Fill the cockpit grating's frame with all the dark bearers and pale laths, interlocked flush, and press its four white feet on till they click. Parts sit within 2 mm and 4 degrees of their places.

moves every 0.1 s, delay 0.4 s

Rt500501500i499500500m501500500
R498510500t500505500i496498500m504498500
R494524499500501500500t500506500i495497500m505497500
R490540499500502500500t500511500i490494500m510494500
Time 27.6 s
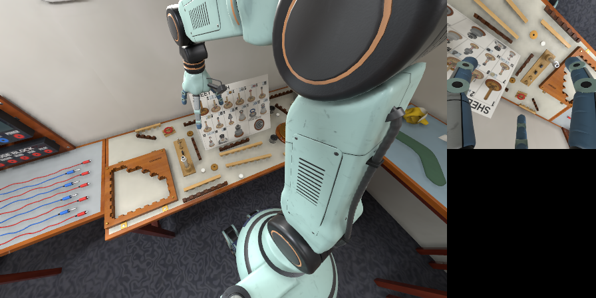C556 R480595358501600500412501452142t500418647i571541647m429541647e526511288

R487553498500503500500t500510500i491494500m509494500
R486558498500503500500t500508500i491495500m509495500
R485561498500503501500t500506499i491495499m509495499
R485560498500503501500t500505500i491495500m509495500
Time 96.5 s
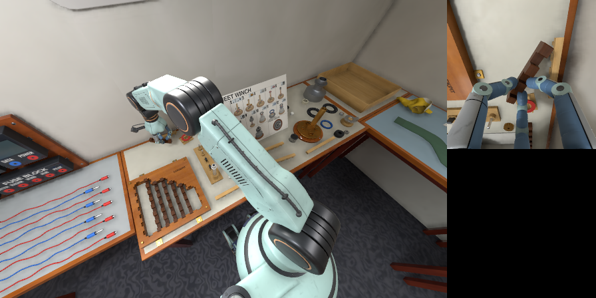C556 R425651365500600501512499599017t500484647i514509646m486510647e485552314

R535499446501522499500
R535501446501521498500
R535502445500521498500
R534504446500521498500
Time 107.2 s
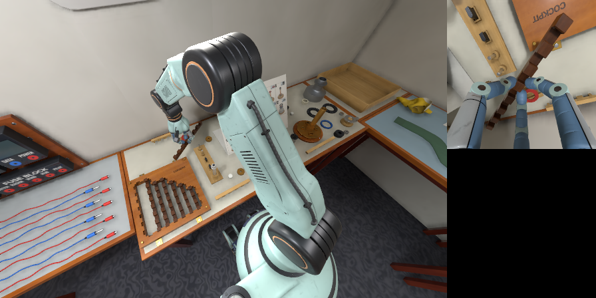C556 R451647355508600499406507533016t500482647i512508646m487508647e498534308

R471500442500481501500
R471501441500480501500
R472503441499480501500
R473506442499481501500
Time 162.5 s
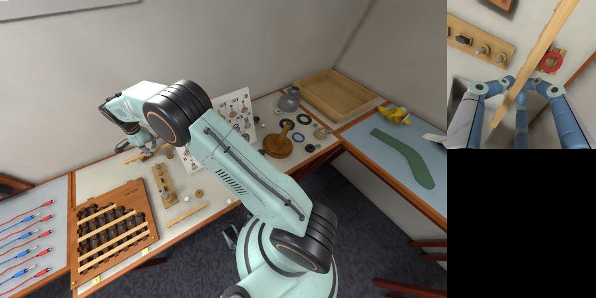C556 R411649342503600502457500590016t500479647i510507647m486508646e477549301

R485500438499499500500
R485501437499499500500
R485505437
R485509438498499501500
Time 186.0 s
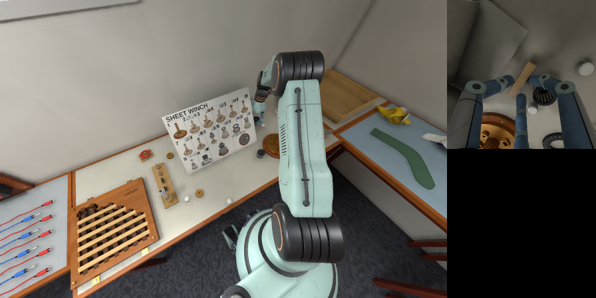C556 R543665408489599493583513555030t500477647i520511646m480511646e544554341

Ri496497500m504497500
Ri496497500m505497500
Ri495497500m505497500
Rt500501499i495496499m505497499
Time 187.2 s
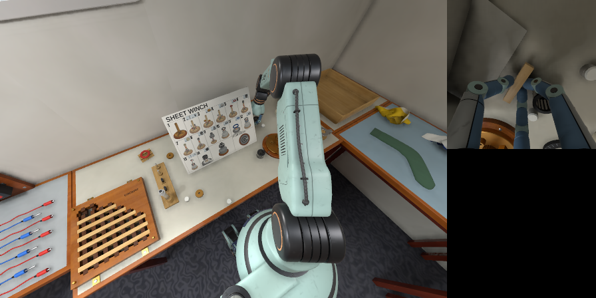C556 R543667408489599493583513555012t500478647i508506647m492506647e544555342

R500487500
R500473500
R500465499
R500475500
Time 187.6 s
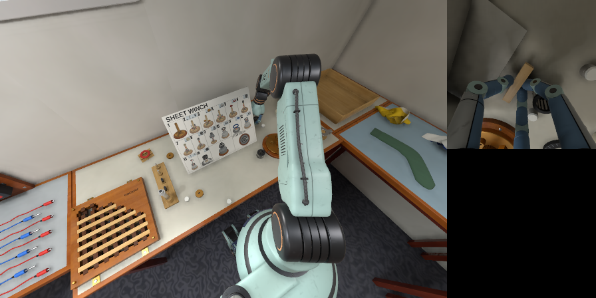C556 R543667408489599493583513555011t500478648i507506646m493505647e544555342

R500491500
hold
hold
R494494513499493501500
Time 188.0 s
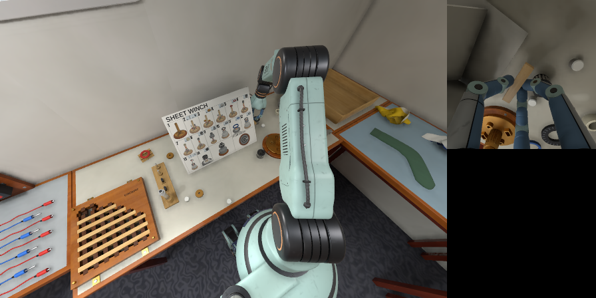C556 R543655408489599494583512555011t500478648i507506646m493505647e544549338

R485488527499486502500
R471490536499480502500
R458495535501475501500
R446499521503474501500
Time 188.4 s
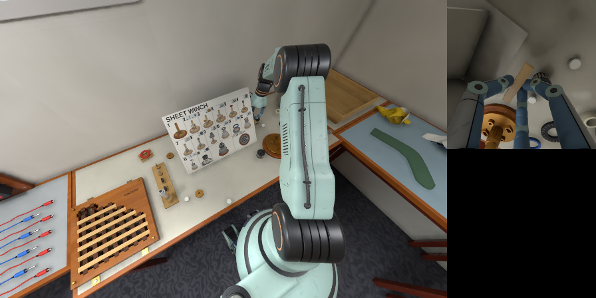C556 R542654410489599492580513558011t500478648i507506646m493505647e544550340

R440501504504477500500
R438500490505480500500
R440500481506484501500
R443499475505487501500
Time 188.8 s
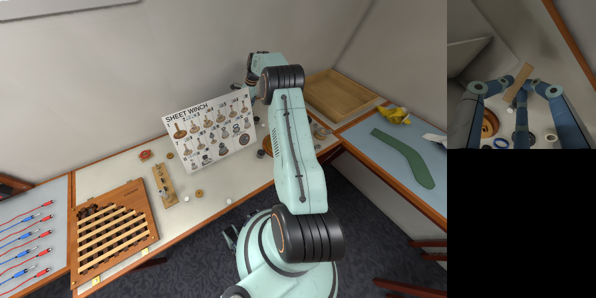C556 R526651423490599489556514581011t500478648i507506646m493505647e537566346

R444499472503489500500
R444500470502490500500
R445501469502490500500
R445500469502490499500
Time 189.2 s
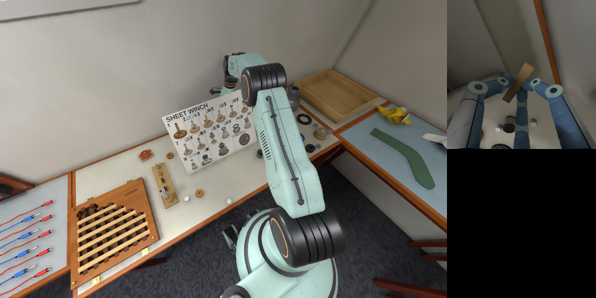C556 R500651417493600495533508594011t500478648i507506646m493505647e523559341

R444500469501491499500
R445501469501491500500
R446501468501490499500
R445499467500490499500
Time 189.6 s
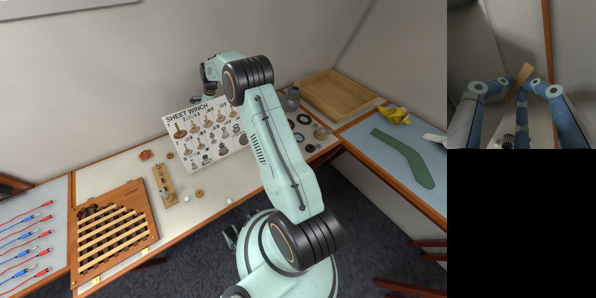C556 R475651404494600497518504598011t500478648i507506646m493505647e511553333

R445499468500490499500
R446500467499489499500
R447499465499488499500
R451497463499488498500
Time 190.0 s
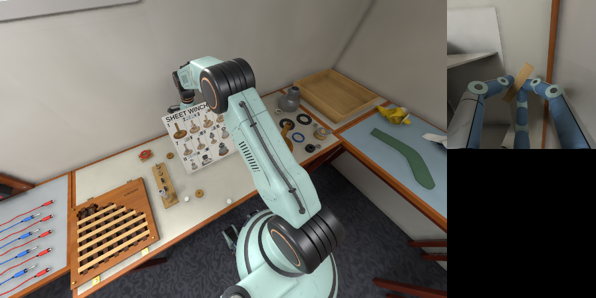C556 R451651390496600498504502600011t500478648i507506646m493505647e499553327

R453493461499488498500
R462492464499490498500
R473492471499493499500
R487496484499496499500
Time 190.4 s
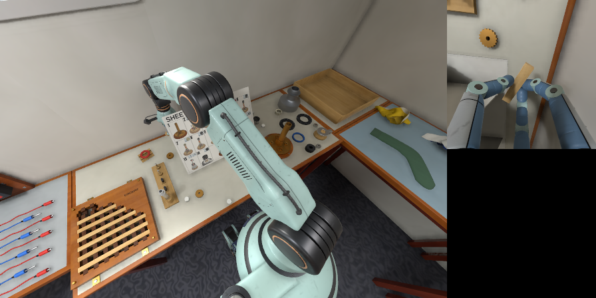C556 R428650375500600497487503599011t500478648i507506646m493505647e486559320

R496499495
hold
hold
hold
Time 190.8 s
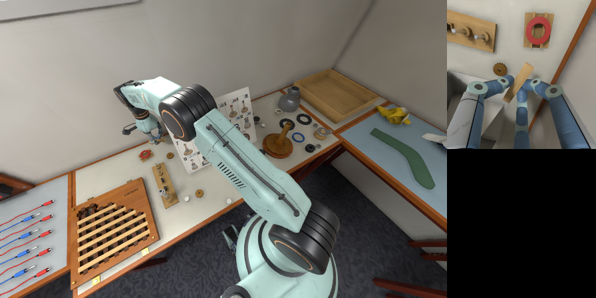C556 R416647364503600496476505597011t500478648i507506646m493505647e479561315

B499503500
B499506500
B498511500
B497515500
B495519500
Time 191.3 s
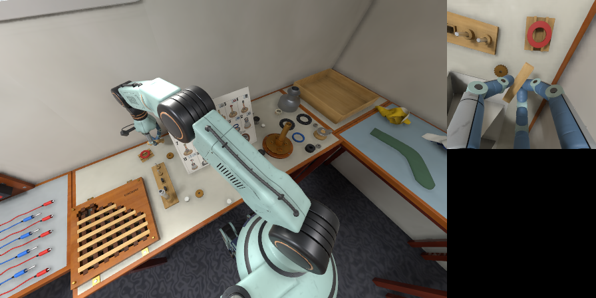C556 R416647363503600495476505597011t500478648i507506646m493505647e479561314

B495523500
B494526500
B493529500
B493532500
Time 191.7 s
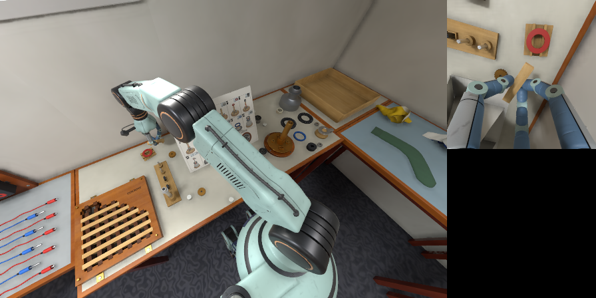C556 R416647363503600495476505597011t500478648i507506646m493505647e478561313

B493534500
B492536500
B491537500
Rt500504498m502499499 B491537500
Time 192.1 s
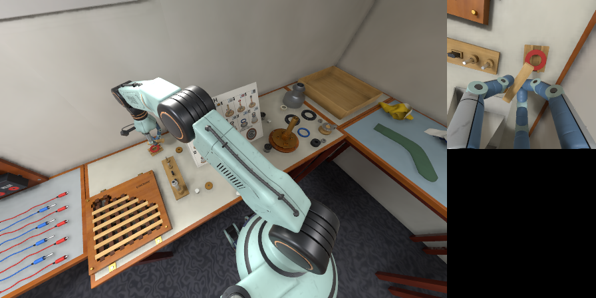C556 R416647363503600495476505597011t500478648i507506646m493505647e478561313

B492538500
B492538500
Rm501497499 B492536500
B492534500
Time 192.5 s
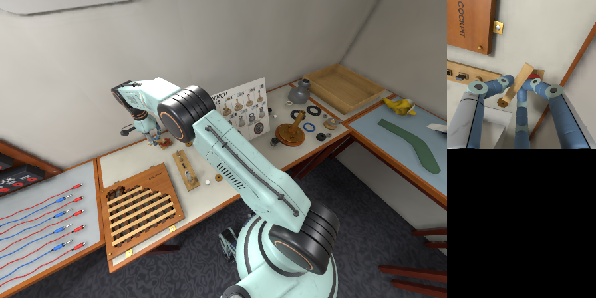C556 R416647363503600495476505597011t500478648i507506646m493506647e478561313

B493533500
B493530500
B494527500
B494525500
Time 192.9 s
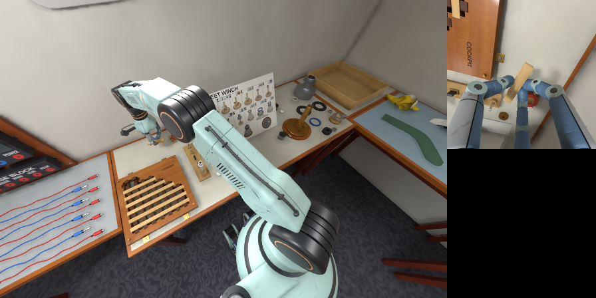C556 R416647363503600495476505597011t500478647i508506646m493506647e478561313

B495521500
B496517500
B497513500
B498509500
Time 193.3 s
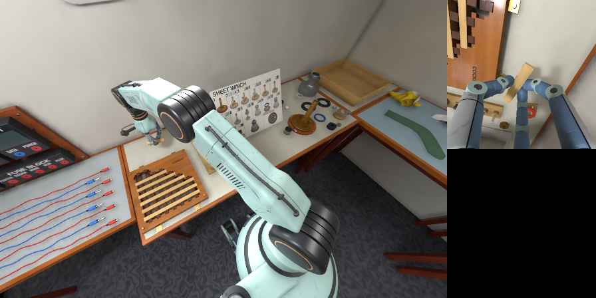C556 R416647363503600495476505597011t500478647i508506646m493506647e478561314

hold
hold
hold
hold
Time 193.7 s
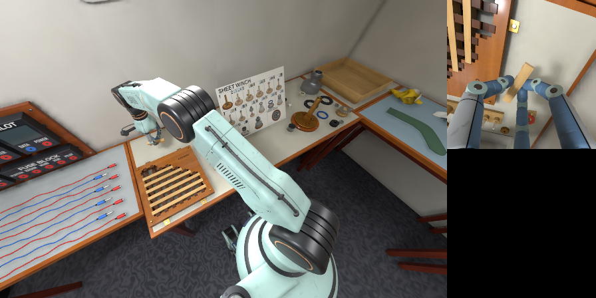C556 R416647363503600495476505597011t500478647i508506646m493506647e479561314

hold
R496500486499497500500
R493501470498493500500
R490503456498489499500
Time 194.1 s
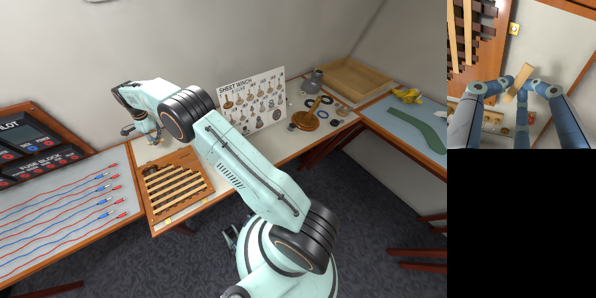C556 R416647363503600495476505597011t500478647i508506646m493506647e479561314

R488507449497487499500
R488516448496487498500
R489523455496489498500
R493524470498493499500
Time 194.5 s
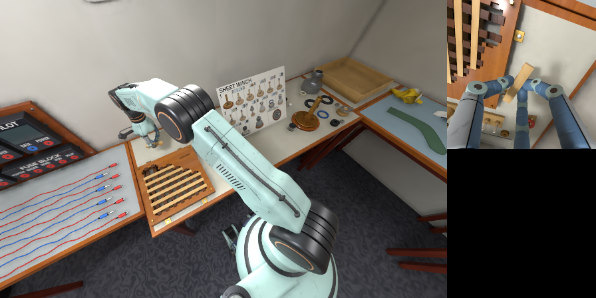C556 R414648355503600494469507595011t500478647i508506646m493506647e478557310

R497518487500497501500
R500510497
hold
R500500500500500500500
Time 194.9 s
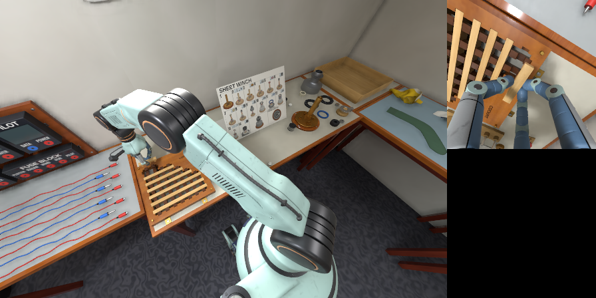C556 R409655334507599490453512587011t500478647i508506646m493506647e473557303

R500500500
hold
hold
R501500500
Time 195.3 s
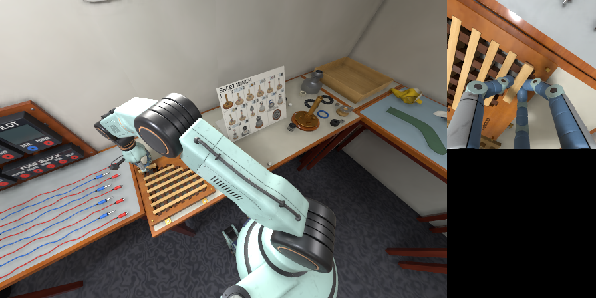C556 R408659332507599491451511587011t500478647i508506646m493506647e473558303

hold
R501500501
hold
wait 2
R500502501499500500500
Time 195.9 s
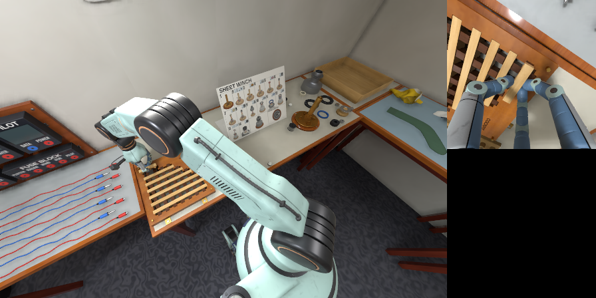C556 R409659333507599491451511587011t500478647i508506646m493506647e473557303

R500504502498500500500
R500505502
R500505500500500501500
R500506500501500501500
R500506500
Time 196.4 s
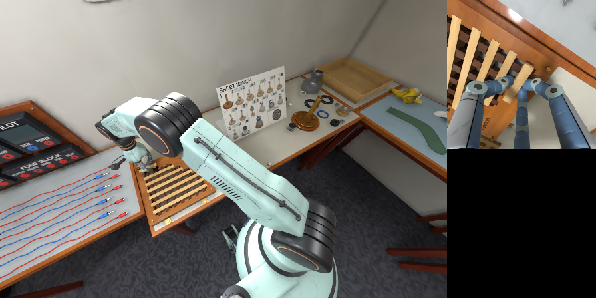C556 R409660333507599490451512587011t500478647i508506646m493506647e473559304

R500504500
hold
hold
hold
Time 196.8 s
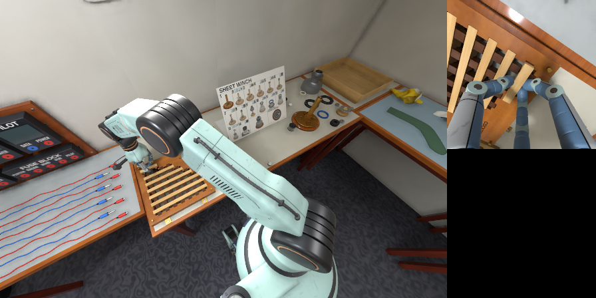C556 R409662333506599490451512586011t500478647i508506646m493506647e472559304

Rt500503499i501499499m499499499
Rt500502499i507502500m493502500
Rt500501499i510504500m490504500
Rt500501500i510504501m490504501
Ri508503500m492503500
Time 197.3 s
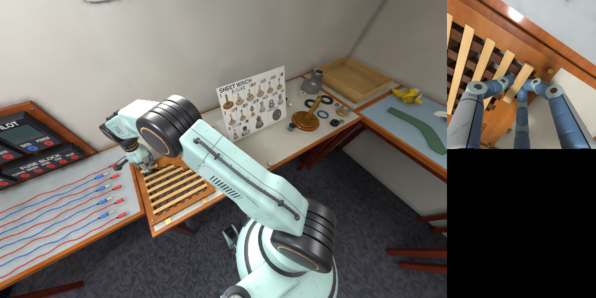C556 R409663333506599490451512586012t500478647i508506646m493506647e472560304

Rt500499500i504502500
R500494500t500499500i501501500m498501500
R502487501
R512481505
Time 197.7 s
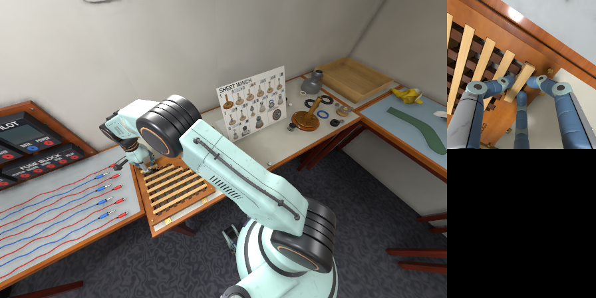C556 R409663333506599490451512586025t500479647i518510647m482510647e472560304

R525478511t500499500i501500500
R539477517501499500500
R550477521501498500500t500498500i501501500m499501500
R556479525501498501500i501501500
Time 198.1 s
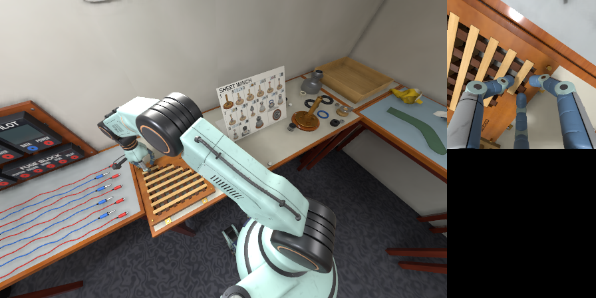C556 R411658334506599490451512586029t500478647i519511646m480511647e475555304

R557484525500498500500i501501500
R557488524500498500500t500499500m499501500
R559489525501497500500i501501500
R559490525
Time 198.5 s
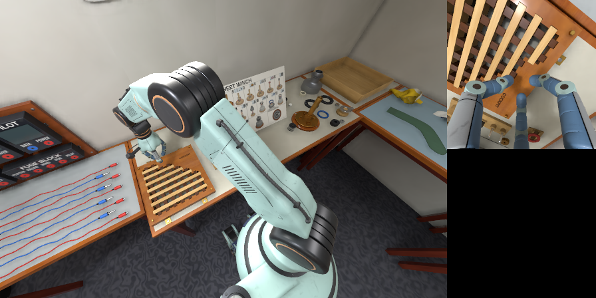C556 R431648343504600491449510586031t500476647i520512646m480512647e488540306

R559491524501498499500m499500500
R560493523501498500500
R560494520501498500500
R561496515501498500500
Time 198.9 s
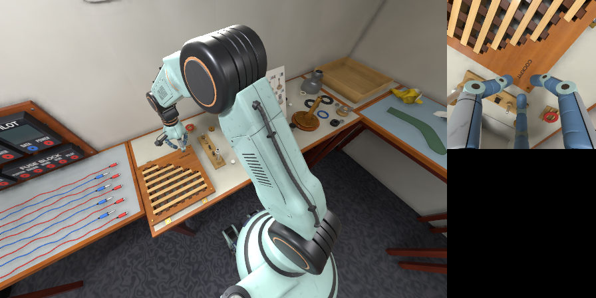C556 R457643353504600492446509584033t500475647i521513647m479512647e503530308

R563499508
R562504499502499500500
R562508491
R560510485502500500500
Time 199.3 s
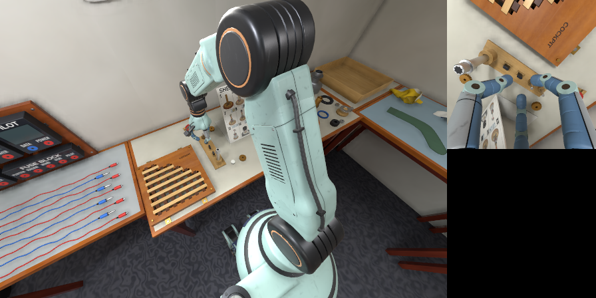C556 R484641361503600493444507582034t500475647i521513647m478512647e516524308

R561511481
R561512480502501500500
R560513480
R558514480502500500500
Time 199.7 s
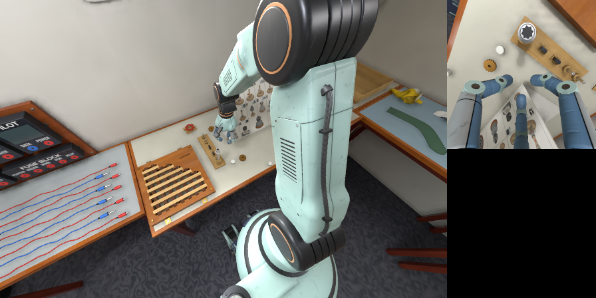C556 R510644358502600495443505582034t500475647i521513647m478512647e527518304

R559515479
R558517479
R555519480500501499500
R538519487501501499500
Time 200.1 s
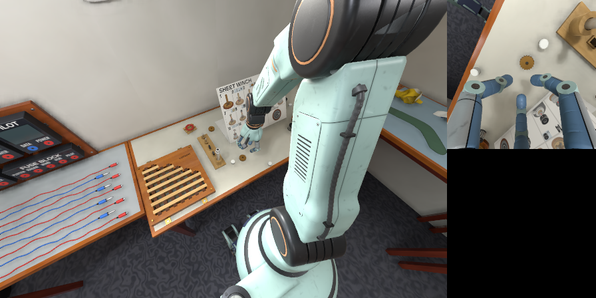C556 R536650349500600498443502582034t500475647i521513647m478512647e537515301

R519517494
R507511498501500499500
hold
hold
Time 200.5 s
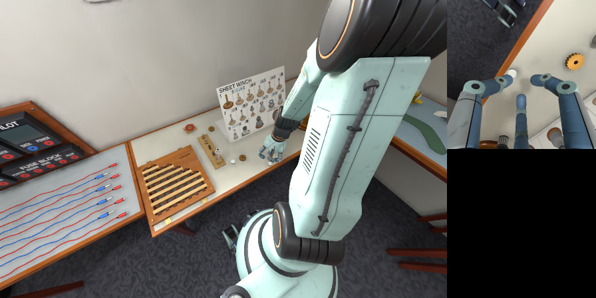C556 R558657340500600499444500583034t500475647i521513647m478512647e545517305

hold
hold
hold
R499500500
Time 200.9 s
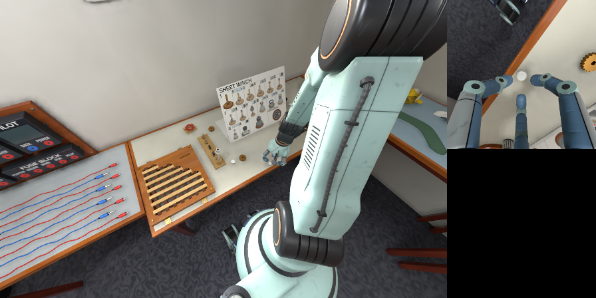C556 R560660340500600500444500583034t500475647i521513647m478512647e547518307

hold
hold
hold
R500508499500500501500
R500516498
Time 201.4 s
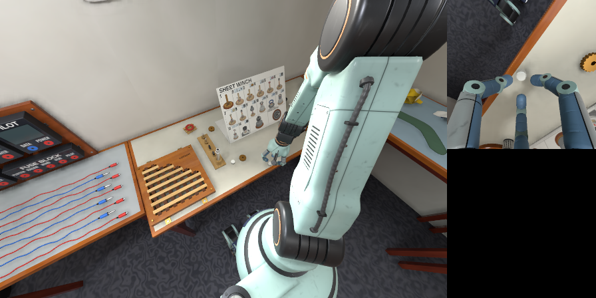C556 R560660340501600500444500583034t500475647i521513647m478512647e547518307

R501517498
R500514499
R500512500
R500510500t500505500i496497500m505497500
R500506500
